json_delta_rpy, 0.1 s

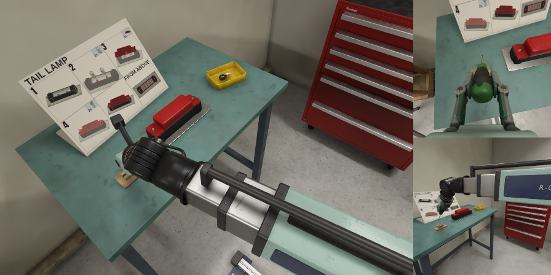R 757 102 160, 72 -8 -68, -16 -99 -5, 33. Base. Camera 298 238 733, 46 -43 -78, -74 -67 -7

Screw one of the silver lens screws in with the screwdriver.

{"arm": {"position": {"x": 8.5, "y": -13.4, "z": 14.4}, "rotation": {"roll": 0.8, "pitch": 5.0, "yaw": -0.4}, "grip": 0.19}}
